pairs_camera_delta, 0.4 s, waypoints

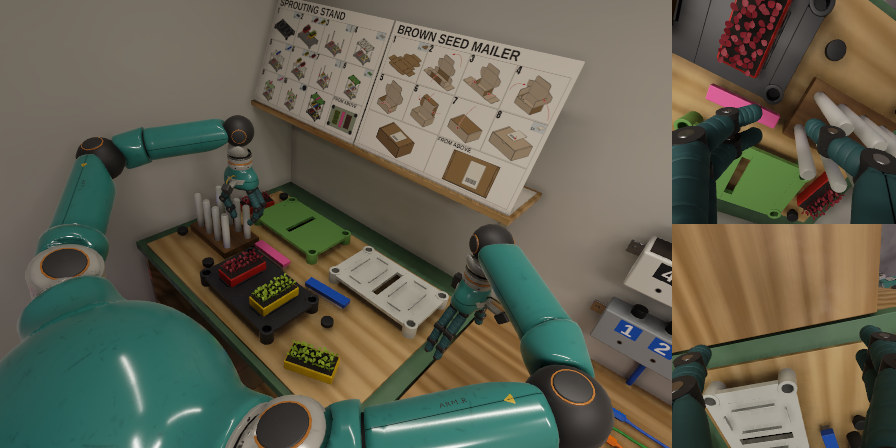R 253 228 846, -9 82 57, -80 28 -53, 126, tips 0 -75 146, 12 74 147, -12 74 147. L -246 -22 1074, -8 82 56, -94 -25 22, 37, tips 0 27 145, 12 -27 146, -12 -27 146. Base. Camera 768, 8 -82 -57

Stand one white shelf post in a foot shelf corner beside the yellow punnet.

R: position x=+0 y=+0 z=+0 | L: position x=-4 y=-57 z=+32 rotation rx=+1.6 ry=-12.6 rz=-8.6 grip=-10 thumb thumb_x=+0 thumb_y=-4 thumb_z=-1 index index_x=+0 index_y=+4 index_z=-1 middle middle_x=+0 middle_y=+4 middle_z=-1 | base forward=+0 left=+0 turn_left=+0.0
